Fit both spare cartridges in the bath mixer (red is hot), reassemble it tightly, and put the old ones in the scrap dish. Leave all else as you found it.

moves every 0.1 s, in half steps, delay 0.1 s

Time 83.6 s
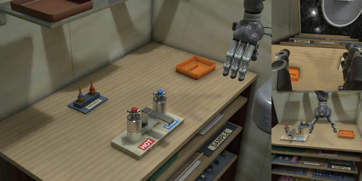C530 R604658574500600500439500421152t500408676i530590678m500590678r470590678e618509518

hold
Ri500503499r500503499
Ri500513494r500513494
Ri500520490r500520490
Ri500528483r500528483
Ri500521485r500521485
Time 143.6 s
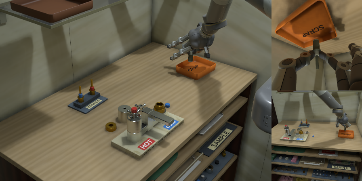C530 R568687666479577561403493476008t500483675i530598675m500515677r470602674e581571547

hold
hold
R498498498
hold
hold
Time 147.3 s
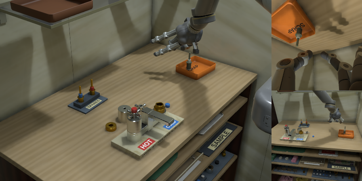C530 R547677652475577559405493469022t500476676i530618663m500521678r470625657e570556539

R415492439500490500500i500507493
R413494440500490500500i500503497e450482463
R413496442498490500500i500502498e452486462
R413498442498490498500
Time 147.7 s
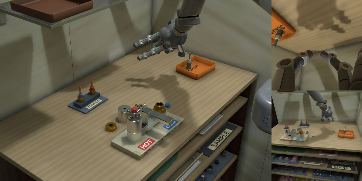C530 R528675638471577556408493462022t500476676i530622660m500521678r470625657e560552531

R415496443500490500500i500505496
R413496442500488500500
R413498442500488500500i500502498
R413500440500488500500
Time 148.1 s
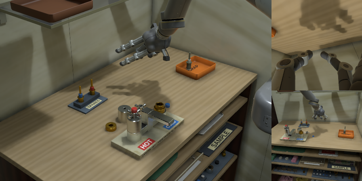C530 R511675627467577554411493455022t500476676i530625657m500521678r470625657e553550525

R415502441500488500500
R413500442500488500500
R413500442500490500500
R413502442500490500500
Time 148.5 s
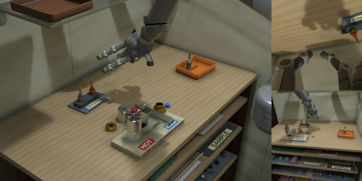C530 R492675614462577551415493448022t500476676i530625656m500521678r470625657e546549517

R413504440500488502500
R413504442500490502500
R411504442500490502500e474512471
R413506442500490500500e476514475
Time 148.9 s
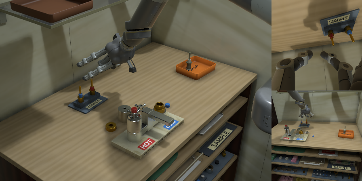C530 R473676600458577548419493441022t500476676i530625656m500521678r470625657e540551510

R413506442500490500500e479518481
R420508447500492502500e484520486
R431512455502494502500e487522492
R449512467e489518495
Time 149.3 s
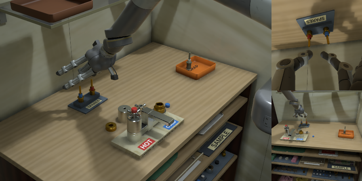C530 R455678588455577546423493436022t500476676i530625656m500521678r470625657e535555506

R467510479500496500500
R482508488
R495504497
hold
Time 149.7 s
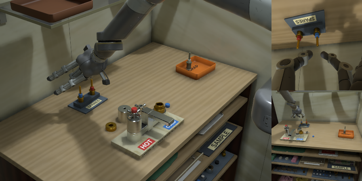C530 R448680584454576545425493435022t500476676i530625656m500521678r470625657e534558506

hold
hold
R500514498
R497532494
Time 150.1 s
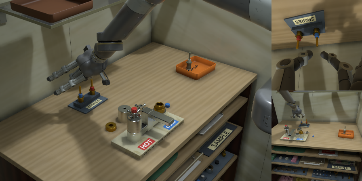C530 R448681583454576545425493435022t500476676i530625656m500521678r470625657e533559505

R497548496
R500556500
R502552500500500502500
R500540500
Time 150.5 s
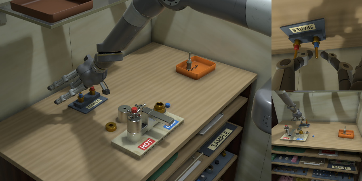C530 R448691583454577545425493435022t500476676i530625656m500521678r470625657e530566503

R498524498
R500514502t500505500m500496500
R500506502m500495500
R500504500t500506500
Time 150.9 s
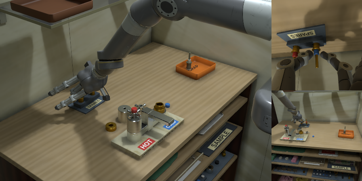C530 R448696583453576545425492435018t500478676i530625656m500520678r470625657e528573501

Rt500506500m500495500
Rt500501500m500499500
Rt500513494i500496503m500480491r500497502
Rt500525487i500493506m500461478r500494505
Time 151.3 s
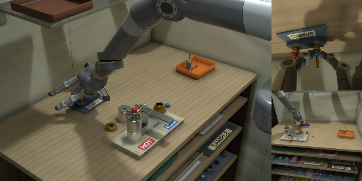C530 R448696583453576545425492435013t500482676i530625657m500517679r470625657e528573501

Rt500534480i500493506m500450466r500493506
Rt500532481i500492506m500451467r500492506
R500496500t500532482i500492506r500492506
R500480500i500492506r500492506
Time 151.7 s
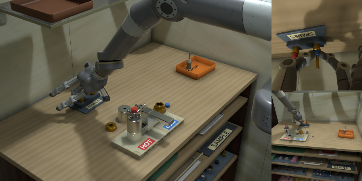C530 R448696583453576545425492435008t500484675i530616664m500516677r470616664e528573501

R504464499500502500500i500492505m500450466r500492505
R517448493500506500500i500492505r500492505
R536444485498510498500i500492505r500492505
R559448471495514497500i500492505r500492505
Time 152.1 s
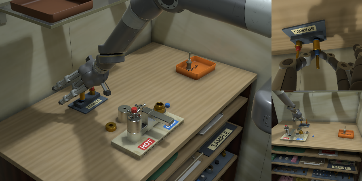C530 R450688582454576546423492437008t500484675i530606671m500516677r470606670e528567499

R580458466495520497500i500492504r500492504
R592466463497524496500
R593472460497526496500
R596476462498528498500i500497501r500497501
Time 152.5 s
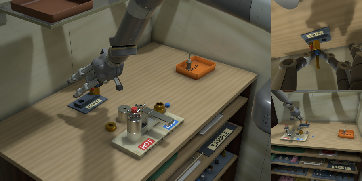C530 R468679575463578550414492449008t500484675i530597675m500516677r470598675e526552485

R598480462500530498500
R597484460501530496500
R595484460502530498500
R598488462502530498500
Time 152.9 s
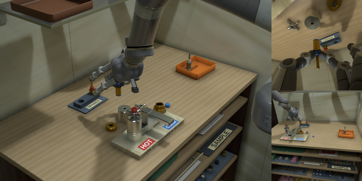C530 R489675567475579557405492468008t500484675i530595676m500516677r470595676e525546468

R600490462502528498500
R597494460502528500500
R593496460504526499500
R584500466504520499500
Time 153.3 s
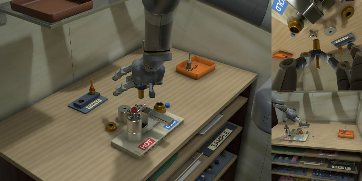C530 R511673558487578561401492488008t500484675i530595676m500516677r470595676e525544453

R571504472504516499500
R550510483
R527512490502506498500
hold
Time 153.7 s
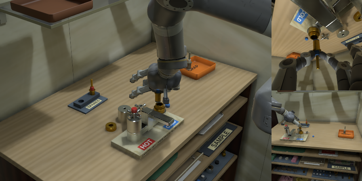C530 R524674553492576564400492498008t500484675i530595676m500516677r470595676e525547443

hold
R502500500
R502500500
hold
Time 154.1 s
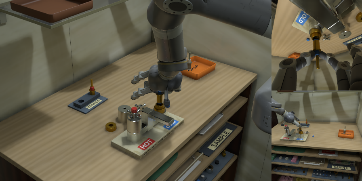C530 R525675553494576565400493499008t500484675i530595676m500516677r470595676e524548442

R500502500
R502508500e495512497
R502510500e495516495
R500510500
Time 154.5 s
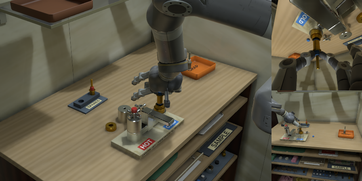C530 R525676553494576565400493499008t500484675i530595676m500516677r470595676e524550442

R500510500
R500510500
R500510500
R500512498
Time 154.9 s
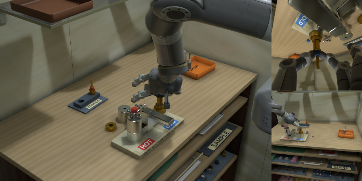C530 R525677553494576565400493499008t500484675i530595676m500516677r470595676e523553441

R498516498
R498518500
R498518500
R500518500
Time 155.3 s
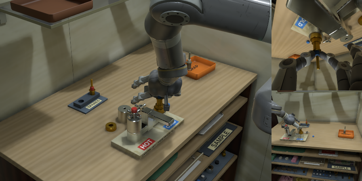C530 R525680553494576565400493499008t500485674i530595676m500516677r470595676e522555441

R500518500
R500518500
R500520500
R500520500
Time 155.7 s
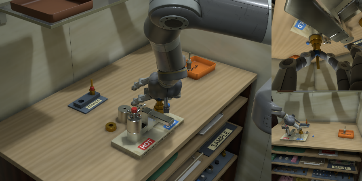C530 R525681553494576565400493499008t500485674i530595676m500516677r470595676e522556441

R500520500
R500520500
R500520500
R498520500
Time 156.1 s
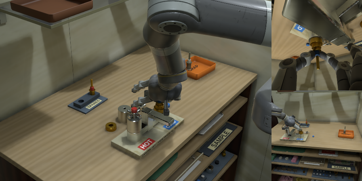C530 R525684553494576565400493499008t500485674i530595676m500516677r470595676e521559441

R498520500
R500518498
R500520498t500530484m500450465
R498524498t500532482m500451467
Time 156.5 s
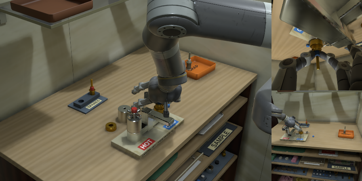C530 R525686553494576565400493499008t500485674i530595676m500516677r470595676e520561441

R498522498
R498502502500500500500
R498502500498500498500
hold
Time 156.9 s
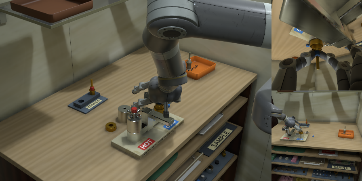C530 R525686553494575565400492500008t500485674i530595676m500516677r470595676e520562441

hold
R498502500500498500500
hold
R498504498t500529484m500454471
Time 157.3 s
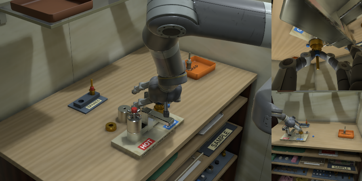C530 R525686553494576565400492499008t500485674i530595676m500516677r470595676e520561441

R498502498t500514494m500477490
Rt500499500m500500501
Rt500498500m500501500
Rt500498500m500503500
R500490500498500500500t500498499
R500472500m500502500
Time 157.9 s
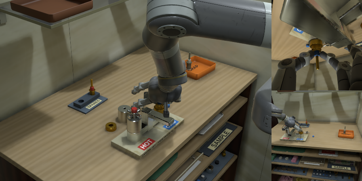C530 R525686553494576565400493499014t500481675i530595676m500518678r470595676e520561441

R500450500
R500432500t500498501i500508496r500508496
R488436498496500499500t500497501i500517491m500501500r500516491
R471454496490498497500t500496501i500517490m500502500r500517490
